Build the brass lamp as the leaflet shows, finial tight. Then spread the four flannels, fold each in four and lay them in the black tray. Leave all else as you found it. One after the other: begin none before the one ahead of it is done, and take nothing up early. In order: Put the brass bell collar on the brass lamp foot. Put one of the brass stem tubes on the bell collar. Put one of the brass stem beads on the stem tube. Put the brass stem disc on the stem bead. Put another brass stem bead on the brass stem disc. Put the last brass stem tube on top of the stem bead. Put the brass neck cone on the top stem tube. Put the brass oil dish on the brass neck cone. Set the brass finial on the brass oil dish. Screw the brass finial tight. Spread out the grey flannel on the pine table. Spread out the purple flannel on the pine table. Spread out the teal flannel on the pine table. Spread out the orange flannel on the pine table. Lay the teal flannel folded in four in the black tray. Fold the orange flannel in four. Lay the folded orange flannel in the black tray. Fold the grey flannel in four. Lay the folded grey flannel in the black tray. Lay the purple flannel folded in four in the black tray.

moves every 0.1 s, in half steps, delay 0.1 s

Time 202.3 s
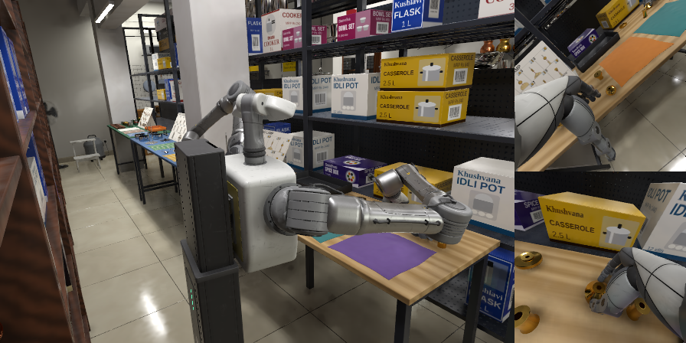C516 R628645564483590539592500539025t514521633i517575635m507547574r489545566e619599446 L443622633500600500408500461104t509510633i525388635m507387635r489387631e481520613

Rt498503500
Rt498503500r500500501
Rt498503500
Rt498503500
Rt498503500
Rt498503500
Rt498502500i500497500
R496508495t499501500i500499500
R494508496t500499500i500501500
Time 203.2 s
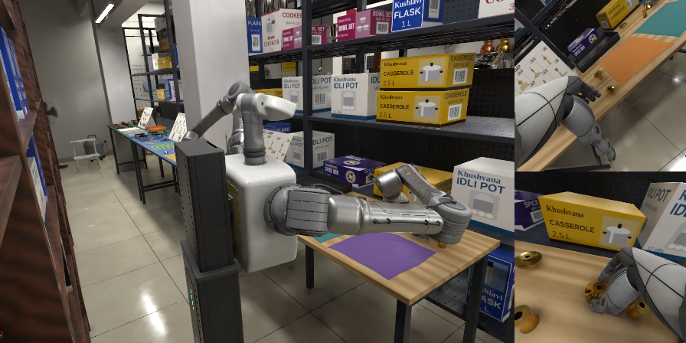C516 R628645564483590539592500539025t514520634i517576635m507547576r489544568e619599446 L443622633500600500408500461104t509510633i525388635m507387635r489387631e481520613

hold
R497508497t500499500
Rt500499500i500501500
Rt500497500i500502500
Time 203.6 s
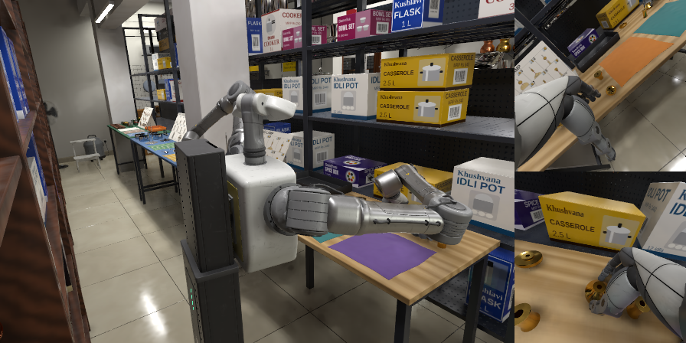C516 R628645564484591539592500539028t513518634i517578635m507547576r489544568e619600446 L443622633500600500408500461104t509510633i525388635m507387635r489387631e481520613

Rt499493500i500509500m500500501r500500501
Rt498490500i499514501m500500503r500499502
Rt498488499i499516500r500499503
Rt498487499i499508500m500500503
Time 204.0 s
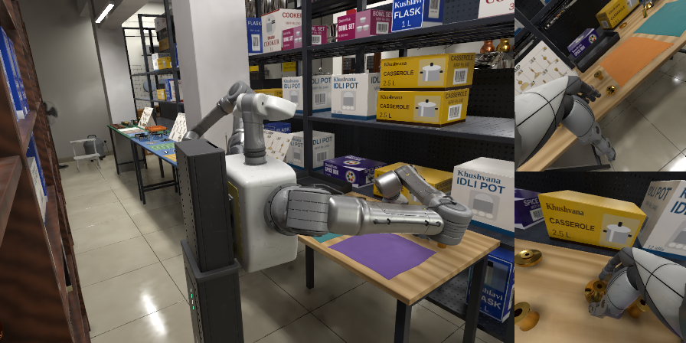C516 R628646564484591539592500539041t512512634i517590635m507547578r489544569e619600446 L443622633500600500408500461104t509510633i525388635m507387635r489387631e481520613

Ri500501500
Rt499494500r500500501
hold
R499502496t500499501i500499500
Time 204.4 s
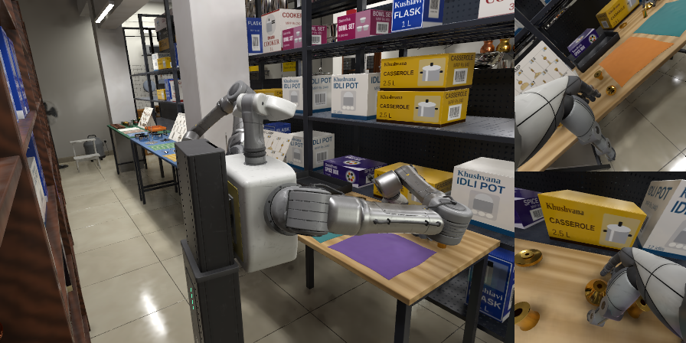C516 R628646563483591539592500539052t511502634i516594635m507547580r489543571e619600446 L443622633500600500408500461104t509510633i525388635m507387635r489387631e481520613

R499504496
Rt500501500
R499504498t500502500
Rt500502500
Rt501503500
Rt500502500i500498500
R499504498t501506500i500495500
R499504496t501507500i500495500
Ri500495500
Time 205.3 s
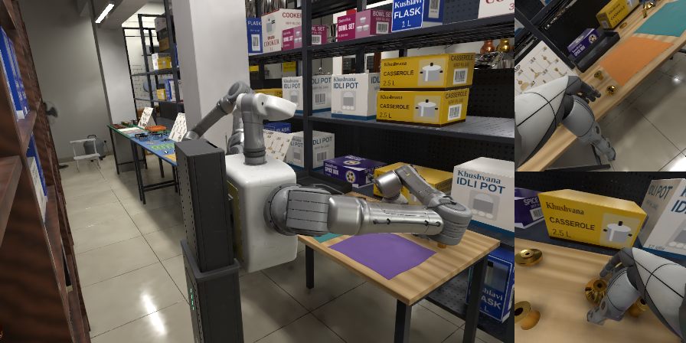C516 R627646563483591539592501539049t511503633i516590635m507547580r489543571e619600446 L443622633500600500408500461104t509510633i525388635m507387635r489387631e481520613

Rt501507501i500495500
Rt501507501i500495500
Ri500495500
Rt501506500i499500500
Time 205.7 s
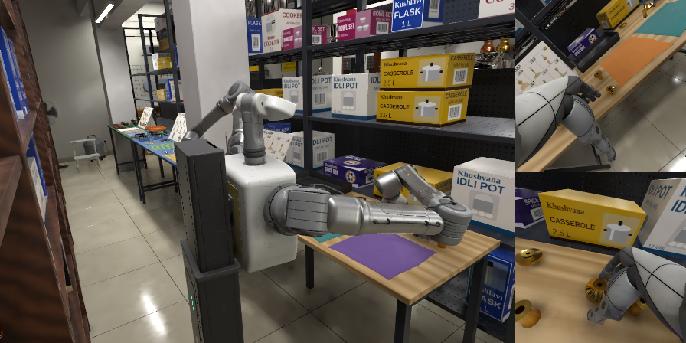C516 R627646563483591539592501539046t511504634i516585635m507547580r489543571e619600446 L443622633500600500408500461104t509510633i525388635m507387635r489387631e481520613

Rt501505500i500501500
hold
Rt501506500
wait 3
R499500498t501507501
hold
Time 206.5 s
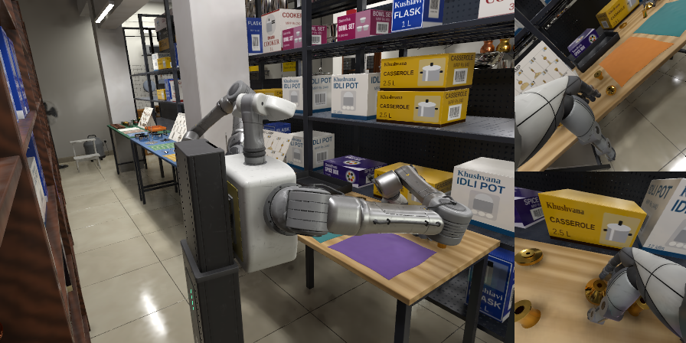C516 R627646563483591539592501539044t511506633i516586635m507547580r489543571e619600446 L443622633500600500408500461104t509510633i525388635m507387635r489387631e481520613

hold
R499500498t501504500
hold
hold
Rt501504500
hold
hold
Rt501504500
hold
hold
Rt501504500
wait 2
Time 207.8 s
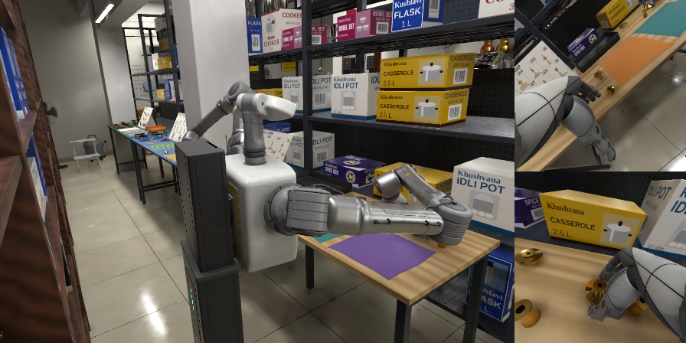C516 R627646563483591539592500539038t512512634i516586635m507547580r489543571e619600446 L443622633500600500408500461104t509510633i525388635m507387635r489387631e481520613

Rt501504500
hold
Rt501504500
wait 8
Ri500496500
Rt500508500i501490499m500500497r500501497
Rt500514499i501485498r500500497
Rt500514499m500500496r500500497
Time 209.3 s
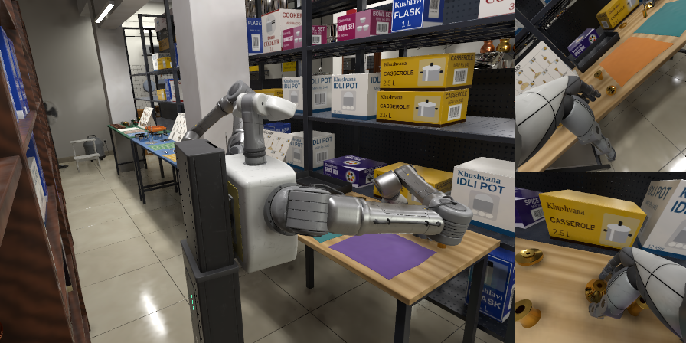C516 R627646563483591539592500539032t513516634i517581635m507547578r489544569e619600446 L443622633500600500408500461104t509510633i525388635m507387635r489387631e481520613

Rt501515498i501487498m500500497r500500497
Rt501515498m500500497r500500497
Rt501515498i501487498m500500497r500500497
Rt500514498m500500497r500501497
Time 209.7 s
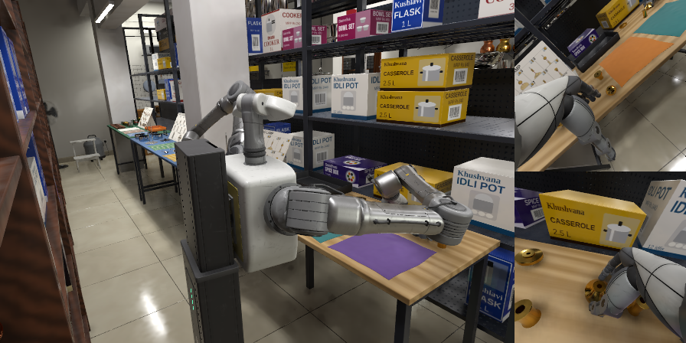C516 R627646563483591539592500539031t513517634i516581635m507547574r489544566e619600446 L443622633500600500408500461104t509510633i525388635m507387635r489387631e481520613

Rt500514498m500500497r500501497
Rt500514498m500500497r500501497
R499498498t500514498m500500497r500501497
R499494498t500514498m500501497
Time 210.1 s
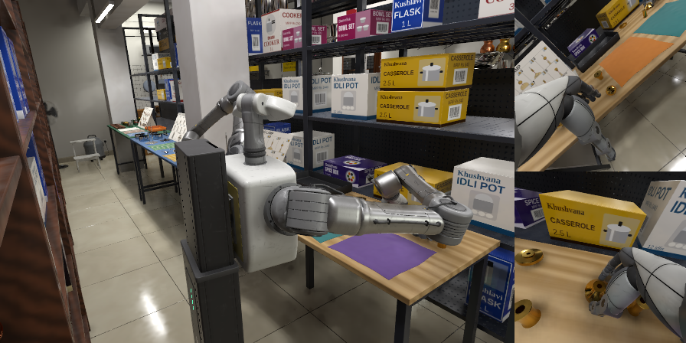C516 R627646563483591539592500539031t513517634i516581635m507547570r489545562e619600446 L443622633500600500408500461104t509510633i525388635m507387635r489387631e481520613

R499490498t500514498r500501499
R499486498t500512499i501488498r500501499
R501488497t498502500i500499500m500500501r500501500
R501486497t499504500i501496500m500499503r500500502
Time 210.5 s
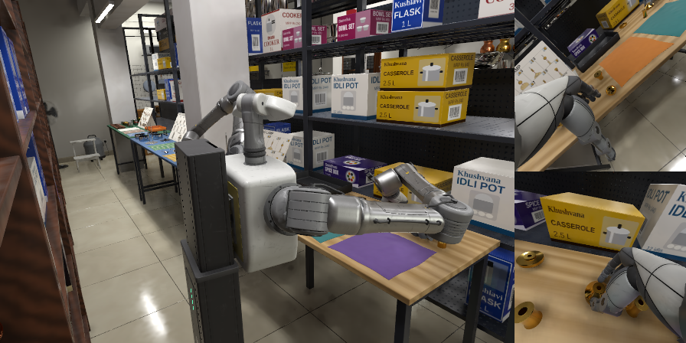C516 R627644563484591539592500539019t514525633i517572634m507548568r489546560e619598446 L443622633500600500408500461104t509510633i525388635m507387635r489387631e481520613

R499486498t500504500i500497500m500499504r500499503
R499486498t500506499i500494499r500499503
R499488496t500506499i500493499m500500501
R499492496t500499501i499502501m500500509r500498508
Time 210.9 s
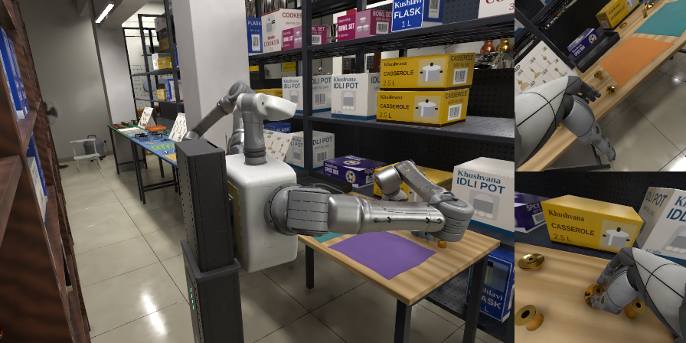C516 R627641563484591539592500539011t515530633i517568634m507547572r489545564e619597446 L443622633500600500408500461104t509510633i525388635m507387635r489387631e481520613

Rt500500502i499501502
Rt500501501i499500501m500500507
Rt501504500i500496500
Rt501506500i501494500
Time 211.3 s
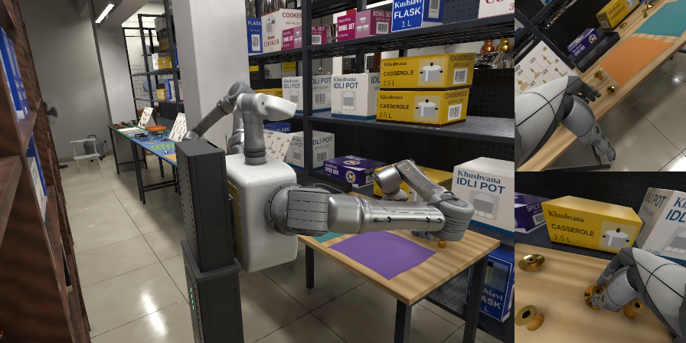C516 R627641563484591539592500539010t515531634i516568635m507547580r489543571e619597446 L443622633500600500408500461104t509510633i525388635m507387635r489387631e481520613

hold
Rt500499500i501495500
Rt500501499i500499499
Rt499496500i499507501
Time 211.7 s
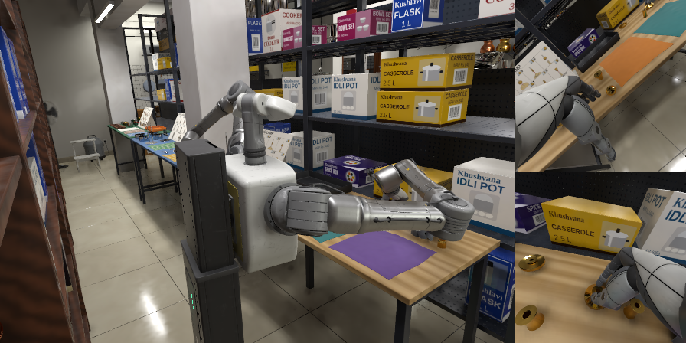C516 R627641563484591539592500539007t516532634i517564636m507547580r489543571e619597446 L443622633500600500408500461104t509510633i525388635m507387635r489387631e481520613

Rt497487502i498520503
Rt495473502i498531502
Rt494463498i499532499
Rt496471497i501522498
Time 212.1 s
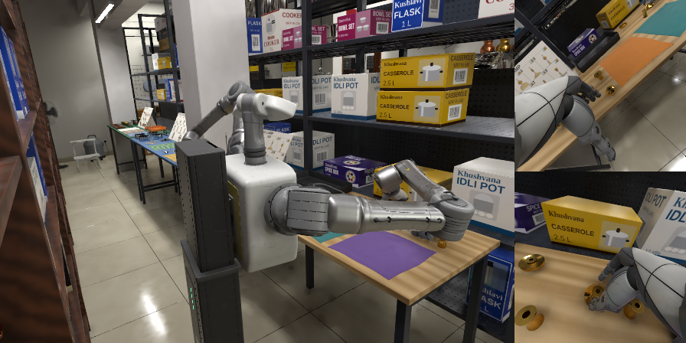C516 R627641563484591539592500539047t511507636i515594638m507547580r489543571e619597446 L443622633500600500408500461104t509510633i525388635m507387635r489387631e481520613

Ri501518496
Rt499494499
hold
Rt500499500
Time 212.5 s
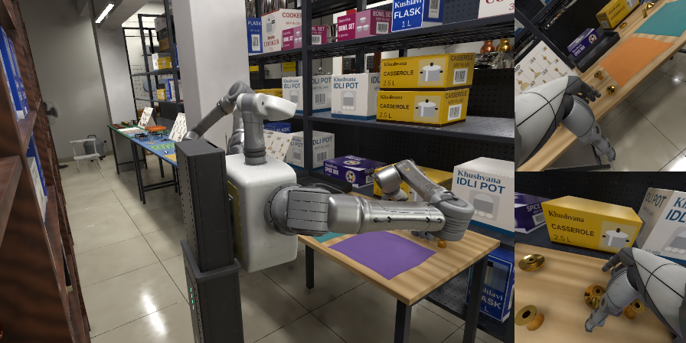C516 R627641563484591539592500539073t509491633i516611634m507547580r489543571e619597446 L443622633500600500408500461104t509510633i525388635m507387635r489387631e481520613

Ri500501500
hold
Rt500502501i500493502
R497504497t501505501i500489502
R494510496t501508501i500487501
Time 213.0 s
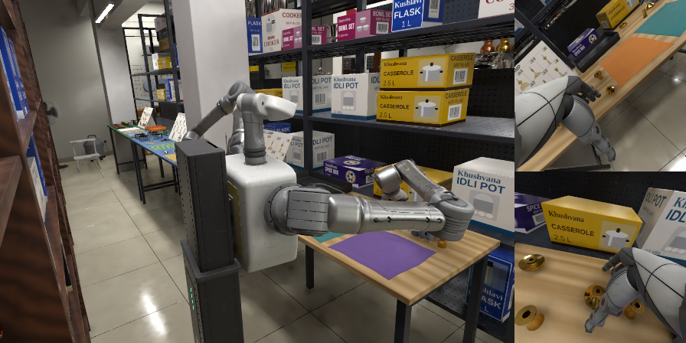C516 R627642563484591539592500539069t509491633i516606636m507547580r489543571e619597446 L443622633500600500408500461104t509510633i525388635m507387635r489387631e481520613

R496508495t502510501i500489500
R499502496i500490497
Rt501504499i500493496
Rt501503498
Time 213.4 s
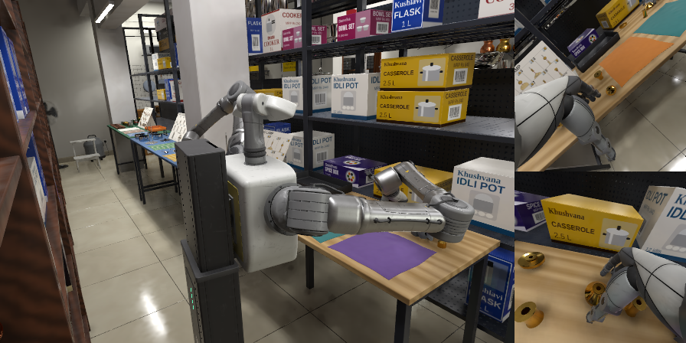C516 R627643563484591539592500539051t511502635i516591633m507547580r489543571e619598445 L443622633500600500408500461104t509510633i525388635m507387635r489387631e481520613

Rt501505499i500498497
Rt502508496
Rt500504499i500497499
Rt500506501i500493499m500500498r500500499
Rt501502498i500501500m500500499r500500501
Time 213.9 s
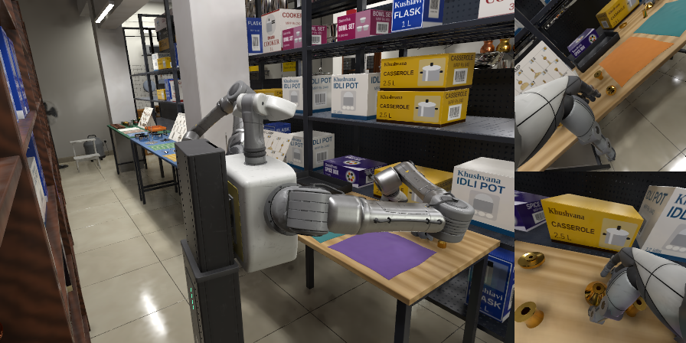C516 R627643563484591539592500539042t512509632i516588630m507547580r489543571e619598445 L443622633500600500408500461104t509510633i525388635m507387635r489387631e481520613

Rt500504498i500499500r500501500
Rt500507498i500496500m500500498r500500498
Rt500500498i500502500m500500501r500499500
Rt500498498r500499501
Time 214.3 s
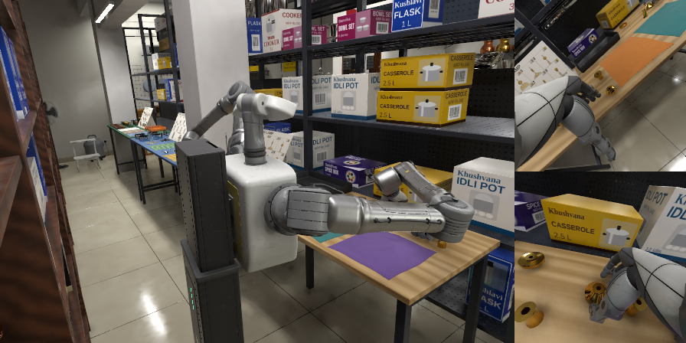C516 R627643563484591539592500539034t513515631i516584630m507547578r489544570e619598445 L443622633500600500408500461104t509510633i525388635m507387635r489387631e481520613

hold
R499496498
R499484498497504499500
R497470499495508498500
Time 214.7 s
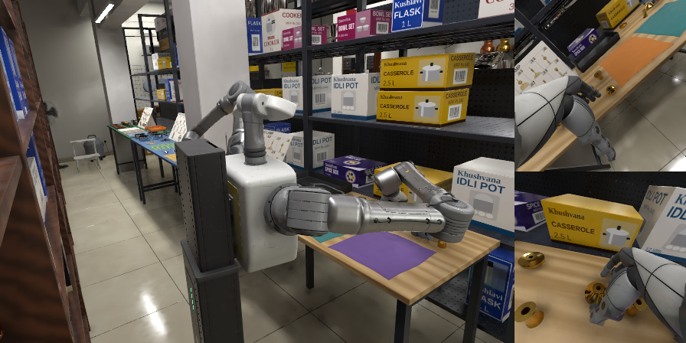C516 R627642563484591539592500538040t513512629i516589630m507547580r489543572e619597446 L443622633500600500408500461104t509510633i525388635m507387635r489387631e481520613

R496460500495514498500
R497456499493520498500
R497462499488524498500
R497472499488526498500
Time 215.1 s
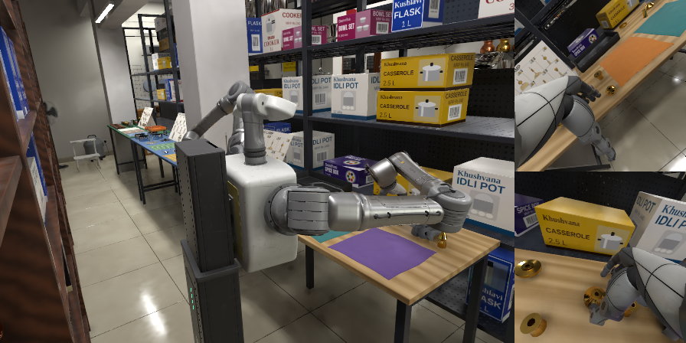C516 R627634563490593536596501527040t513512629i516589630m507547580r489543572e619589452 L443622633500600500408500461104t509510633i525388635m507387635r489387631e481520613

R497480499488528498500
R497484499489530500500
R497484499491530499500
R496486500490528497500
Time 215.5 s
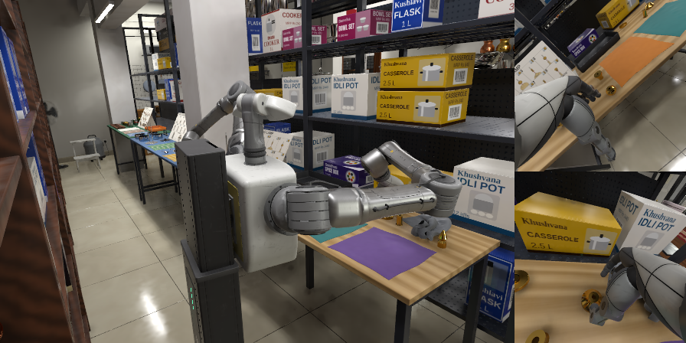C516 R627631563497595530600502505040t513512629i516589630m507547580r489543572e617584461 L443622633500600500408500461104t509510633i525388635m507387635r489387631e481520613

R496486500488528498500
R497486499489528500500
R498488501491522499500
R497490499495516498500
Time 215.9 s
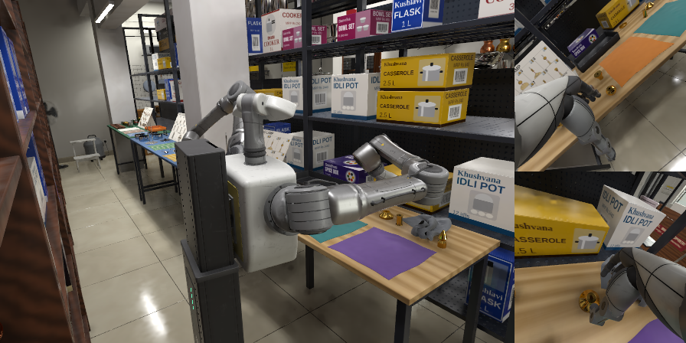C516 R626628563503597523599501484040t513512629i516589630m507547580r489543572e613579470 L443622633500600500408500461104t509510633i525388635m507387635r489387631e481520613

R499494496497508499500
hold
R499498498500500500500
hold
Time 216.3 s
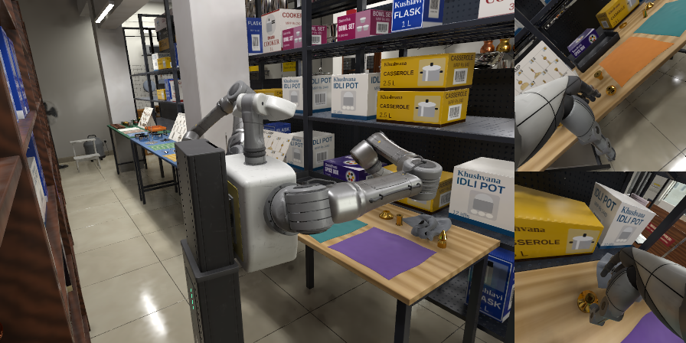C516 R627627563505598520598500479040t513512629i516589630m507547580r489543572e612579472 L443622633500600500408500461104t509510633i525388635m507387635r489387631e481520613

hold
Rt500498501i500503502
Rt498493504i499510505
Rt498487505i500518504
Rt497483503i500516502
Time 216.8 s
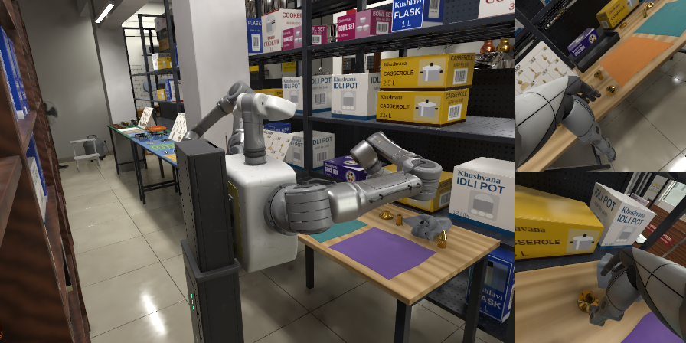C516 R626627563505598520598500479053t511505633i516601635m507547580r489543572e612579472 L443622633500600500408500461104t509510633i525388635m507387635r489387631e481520613

Rt498485500i501508500
Ri501504499
Ri500503499
hold
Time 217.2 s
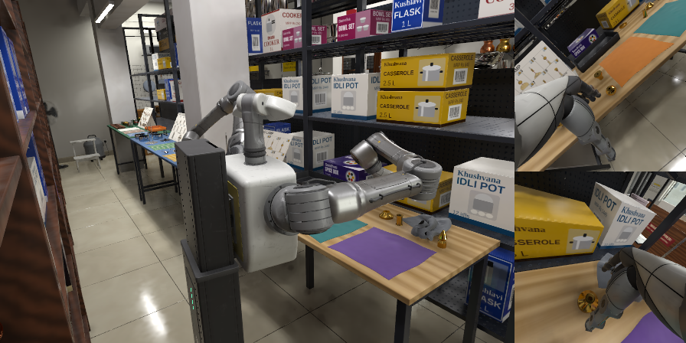C516 R626627563505598520598500479073t509490633i517611634m507547580r489543572e612579472 L443622633500600500408500461104t509510633i525388635m507387635r489387631e481520613

Ri500501500
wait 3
R499500498 L499496498
Re498508505 L499492498e502494499
Re497504503 L499486496e500488500
